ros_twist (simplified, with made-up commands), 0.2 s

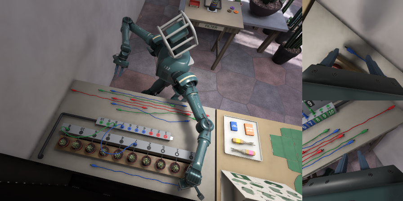R 433 -145 919, 53 36 -76, 57 -82 1, 30. L 348 773 867, 6 21 -98, 98 -22 1, 82. Base. Camera 597 669 1919, -26 -42 -87, -90 44 6

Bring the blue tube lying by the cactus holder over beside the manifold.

right_twist: {linear: {x: 0.000, y: 0.000, z: 0.000}, angular: {x: 0.00, y: 0.00, z: 0.00}}
right_gripper: {position: 0.030}
left_twist: {linear: {x: 0.000, y: 0.000, z: -0.003}, angular: {x: 0.00, y: 0.01, z: 0.04}}
left_gripper: {position: 0.082}
cmd_vel: {linear: {x: 0.000, y: 0.000}, angular: {z: 0.00}}
